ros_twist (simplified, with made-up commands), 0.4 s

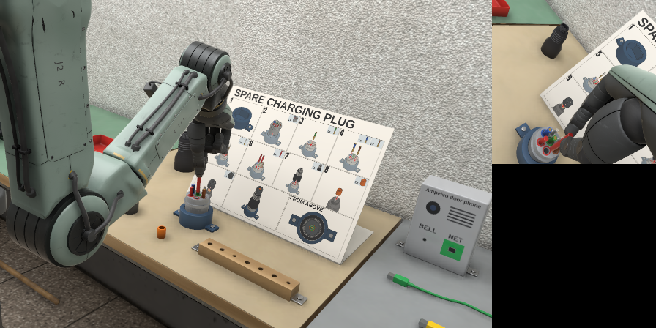R 510 18 139, -1 0 -100, 96 26 -1, 0, tips 20 45 148, 22 67 150, 8 55 76, -13 51 68. Camera -284 -412 504, 86 36 -36, 42 -90 12

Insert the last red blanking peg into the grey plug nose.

twist: {linear: {x: -0.001, y: 0.001, z: -0.026}, angular: {x: 0.00, y: 0.00, z: 0.00}}
gripper: {position: 0.000}
thumb: {thumb_x: 0.000, thumb_y: 0.000, thumb_z: 0.000}
index: {index_x: 0.000, index_y: 0.000, index_z: 0.000}
middle: {middle_x: 0.000, middle_y: 0.000, middle_z: 0.000}
ring: {ring_x: 0.000, ring_y: 0.000, ring_z: 0.000}
